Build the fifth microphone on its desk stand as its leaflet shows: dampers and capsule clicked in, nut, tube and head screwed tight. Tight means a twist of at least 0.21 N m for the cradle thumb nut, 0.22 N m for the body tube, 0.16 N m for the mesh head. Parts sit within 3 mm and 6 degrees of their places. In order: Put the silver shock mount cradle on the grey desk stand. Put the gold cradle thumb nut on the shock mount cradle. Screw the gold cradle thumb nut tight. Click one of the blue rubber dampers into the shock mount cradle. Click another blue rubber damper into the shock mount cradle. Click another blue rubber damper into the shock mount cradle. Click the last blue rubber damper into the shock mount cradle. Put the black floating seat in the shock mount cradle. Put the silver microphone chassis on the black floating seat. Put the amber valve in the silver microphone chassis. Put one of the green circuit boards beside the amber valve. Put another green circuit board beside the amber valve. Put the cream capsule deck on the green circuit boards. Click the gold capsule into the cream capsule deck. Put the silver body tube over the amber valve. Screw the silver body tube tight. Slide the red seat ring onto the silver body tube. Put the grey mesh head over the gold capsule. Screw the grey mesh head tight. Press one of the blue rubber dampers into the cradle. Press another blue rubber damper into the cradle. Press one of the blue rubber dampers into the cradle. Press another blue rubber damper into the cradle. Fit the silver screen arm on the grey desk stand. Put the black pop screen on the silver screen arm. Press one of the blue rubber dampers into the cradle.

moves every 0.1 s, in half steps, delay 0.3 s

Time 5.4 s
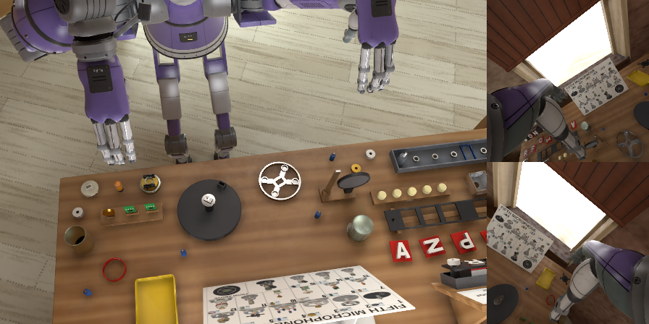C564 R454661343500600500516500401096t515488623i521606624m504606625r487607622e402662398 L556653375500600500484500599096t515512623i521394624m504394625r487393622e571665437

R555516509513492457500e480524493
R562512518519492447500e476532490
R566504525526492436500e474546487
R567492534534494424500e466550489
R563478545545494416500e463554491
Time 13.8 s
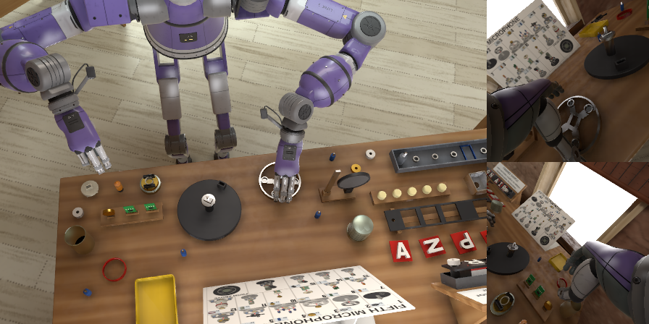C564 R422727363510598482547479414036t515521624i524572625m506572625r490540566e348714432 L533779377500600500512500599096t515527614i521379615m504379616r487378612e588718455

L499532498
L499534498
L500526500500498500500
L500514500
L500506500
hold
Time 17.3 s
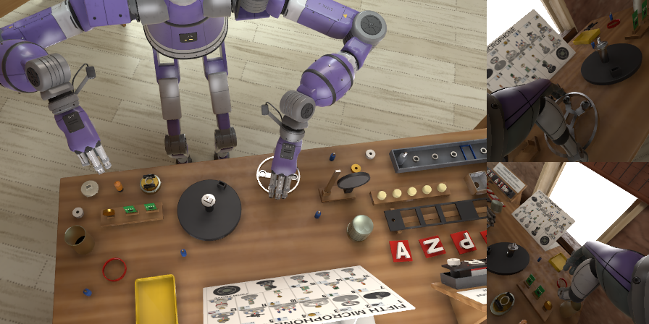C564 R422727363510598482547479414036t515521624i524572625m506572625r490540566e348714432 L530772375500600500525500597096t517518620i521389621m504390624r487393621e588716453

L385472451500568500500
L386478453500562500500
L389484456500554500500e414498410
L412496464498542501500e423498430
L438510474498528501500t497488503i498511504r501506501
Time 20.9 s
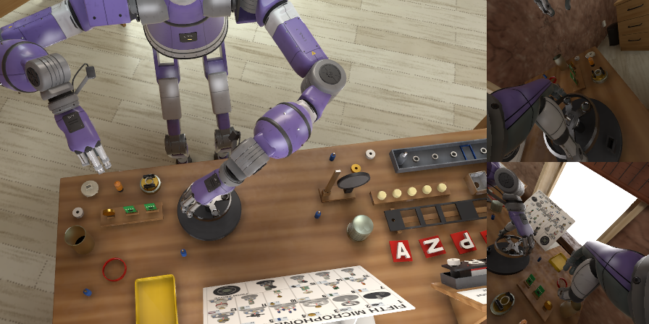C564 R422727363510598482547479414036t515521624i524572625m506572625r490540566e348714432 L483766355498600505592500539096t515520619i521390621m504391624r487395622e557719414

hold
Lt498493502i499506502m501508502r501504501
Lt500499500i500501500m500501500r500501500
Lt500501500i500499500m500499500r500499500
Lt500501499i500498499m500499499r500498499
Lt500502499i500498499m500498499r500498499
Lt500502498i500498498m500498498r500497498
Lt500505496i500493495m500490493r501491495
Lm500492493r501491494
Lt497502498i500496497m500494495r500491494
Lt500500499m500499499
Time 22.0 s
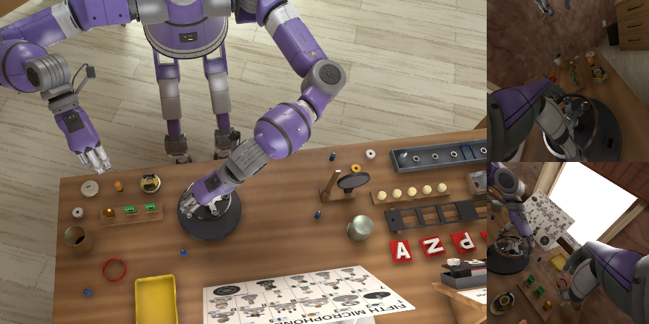C564 R422727363510598482547479414036t515521624i524572625m506572625r490540566e348714432 L483766355498600505592500539096t516523618i522387619m504387623r487391620e557719414

Lt500499500
hold
hold
hold
L500490500
L502470499500496500500
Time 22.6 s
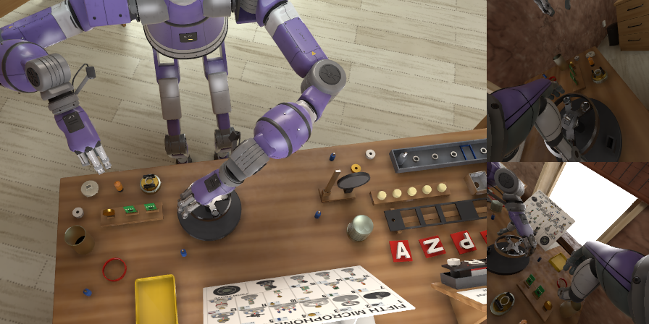C564 R422727363510598482547479414036t515521624i524572625m506572625r490540566e348714432 L483766355498600505592500539096t515526615i522381615m504380617r487380613e557719414

L507452501497482499500
L517450507497460499500
L529462511496440497500
L536472512496434497500
L538484511496434497500
L535506510498440496500e524490519
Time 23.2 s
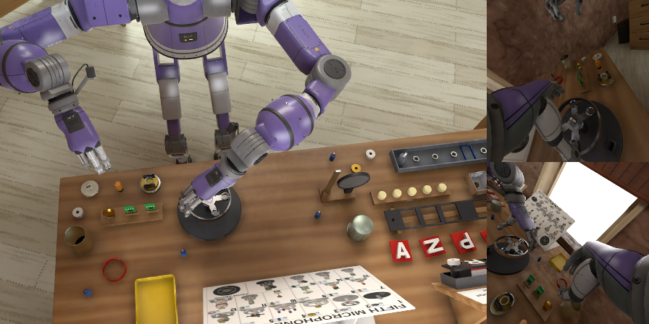C564 R422727363510598482547479414036t515521624i524572625m506572625r490540566e348714432 L485758355498600504586500552096t515526615i522381615m504380617r487380613e560715415

L527518508499456498500
L514512504500476500500
L503504501500492500500
hold
hold
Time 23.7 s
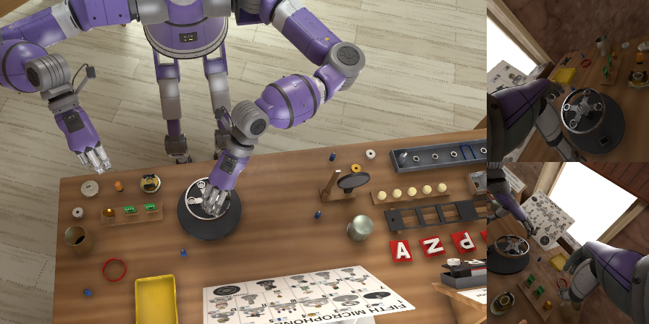C564 R422727363510598482547479414036t515521624i524572625m506572625r490540566e348714432 L494756358499600500546500589096t515526615i522381615m504380617r487380613e568712421

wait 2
Lt500499501i500501501
Lt502496503i501504504m501503502r500515504
Lt501492506i502508507m501508505r500555498
Lt499488507i502511507m502511507r502573474
Lt500490505i501510505m502510506r503558450
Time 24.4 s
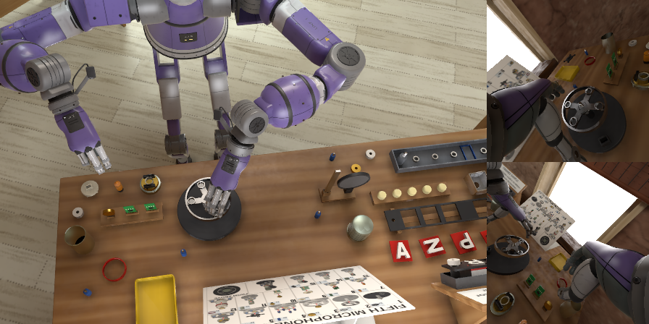C564 R422727363510598482547479414036t515521624i524572625m506572625r490540566e348714432 L494757358500600500545500589096t515525615i522382616m504380617r487380613e568712421

Lt500494503
hold
Lr500501494
L503500501t500497501i500505501m500502500r500500497
L520502512500494500500t500491501i500511501m500508500
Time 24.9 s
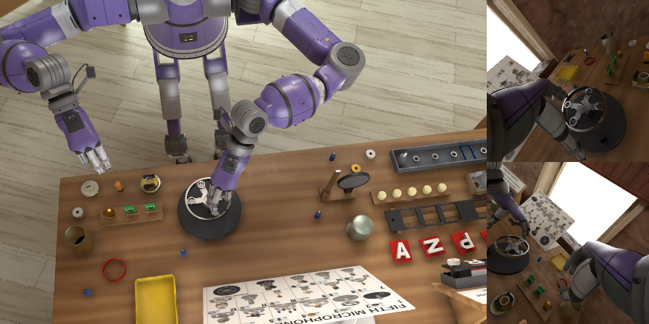C564 R422727363510598482547479414036t515521624i524572625m506572625r490540566e348714432 L494757358500600500545500589096t516513623i524394624m507392625r490459573e568712421

L544506526500486500500t499487501i500515501m500513500
L576510543500472500500t499488500i500513500m500513500
L599512556500460500500t500488500i500512500m500512500
L611512562500450500500t500487500i500512500m500512500e561496587
L613514566502442499500t500486500i500512500m500512500e555490588
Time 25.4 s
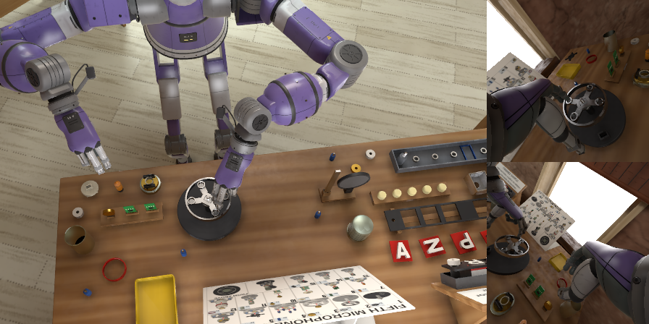C564 R422727363510598482547479414036t515521624i524572625m506572625r490540566e348714432 L500757361500600500539500592081t515502624i523408625m507403625r490460566e574713428

L615514560502438499500t500488500i500511500m500512500e543490583
L620514557502434499500t500491500i500505500m500511500e536492583
L626514547502430499500t500498500i500503500m500505500e531490579
L625512537502430499500t500498500m500504500
L630514525502430499500i500502500m500501500
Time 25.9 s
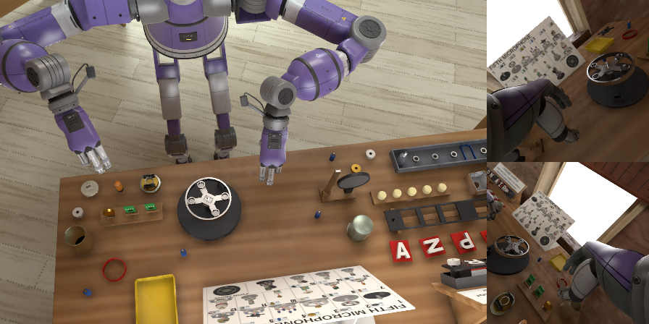C564 R422727363510598482547479414036t515521624i524572625m506572625r490540566e348713432 L525760375500600499497501600047t515484624i523424625m507420625r490460566e586712446

L633514514502430499500t500492499i500505499m500504499r500500499
L635516509502432499500t500498500i501500500m500501500r500500501
L634516507502436499500i500499500
L627526503501442497500r500500501
L620538503499448498500
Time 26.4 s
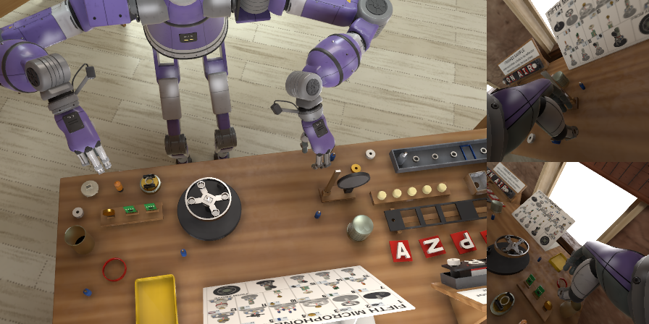C564 R422727363510598482547479414036t515521624i524572625m506572625r490540566e348714432 L557764384499600500440500580036t515479624i523429625m507428625r490460566e591710463

L591552503499460498500e499506498
L553556501499474498500e497506486
L522540499499486498500e497508486
L506518499
hold
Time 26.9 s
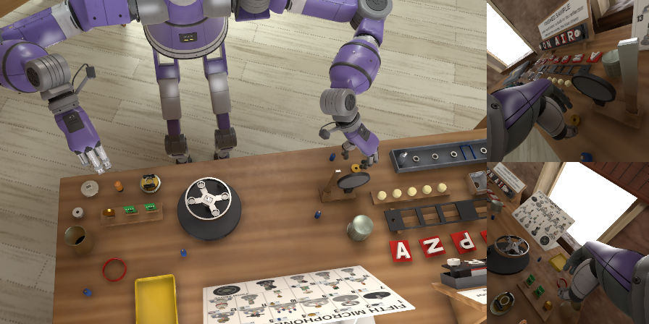C564 R422727363510598482547479414036t515521624i524572625m506572625r490540566e348714432 L590773386500600500408499540035t515478624i523428625m507428625r490460567e592710466

hold
hold
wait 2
L500514500503500501500
L500528500
L500532500
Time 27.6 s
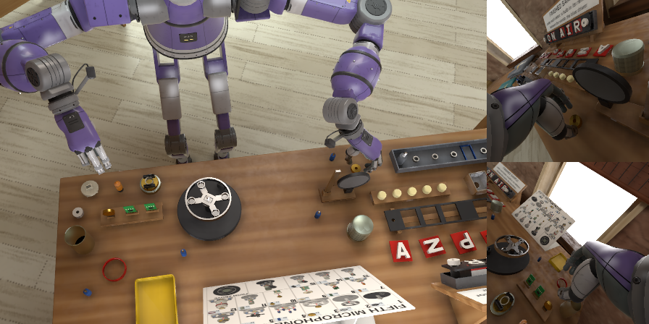C564 R422727363510598482547479414036t515521624i524572625m506572625r490540566e348714432 L591777386500600500407500537035t515478624i523428625m507428625r490460567e592711465

L498526501
L498514501
hold
hold
hold
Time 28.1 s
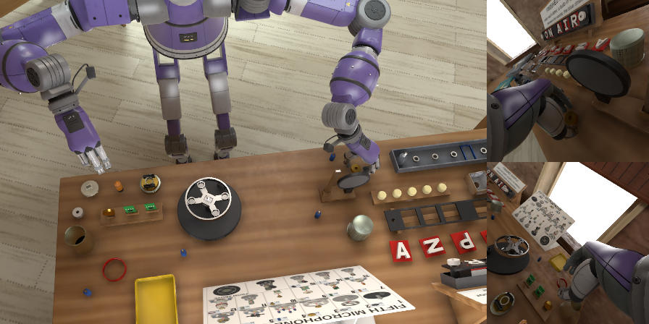C564 R422727363510598482547479414036t515521624i524572625m506572625r490540566e348714432 L591783386500600501407499537035t515478624i523428625m507428625r490460567e591713464

hold
Lt500495500i500504500m500505500
hold
Lt500495500i500504500m500505500
Lt500496500i500504500m500505500
Lt500496500i500504500m500505500
Lt500501500i500504500m500502500
Lt500501500i500504500m500499500
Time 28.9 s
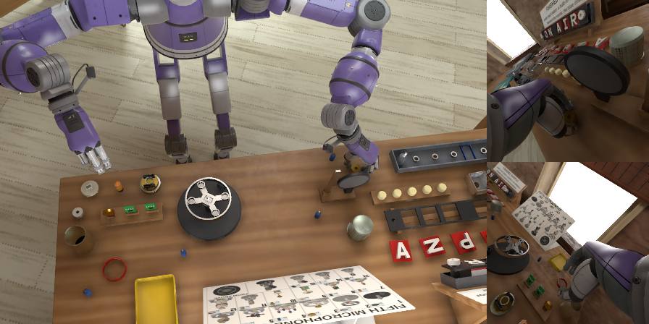C564 R422727363510598482547479414036t515521624i524572625m506572625r490540566e348714432 L591783386500600501407499537026t515473624i523432625m507433625r490460567e591713464

Lt500494499i500501500m500503499r500500499
Lt501487497i500502499m499506498r500500497
hold
L500492500t501488497i499504499r500500497
L500478500i499505499m500506498r500500497
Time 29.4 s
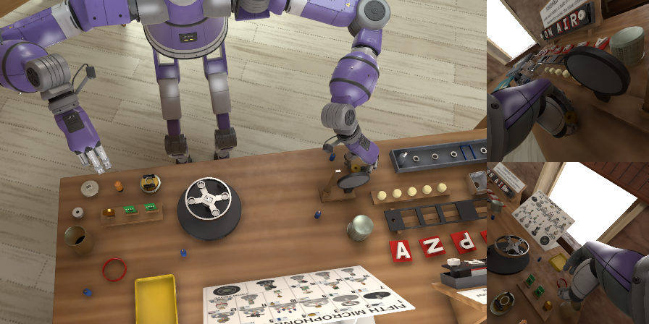C564 R422727363510598482547479414036t515521624i524572625m506572625r490540566e348714432 L591783386500600501407499537023t515474625i524436626m507435625r490460566e591713464

L488458495t501488497i499506498m500507497r500500497
L467440490500498500500r500500497
L437434480500496500500r500500497
L408444473500494500500t500487497m500507498
L386460467500492500500t500485496i499506499m500508498r500499497e475508416
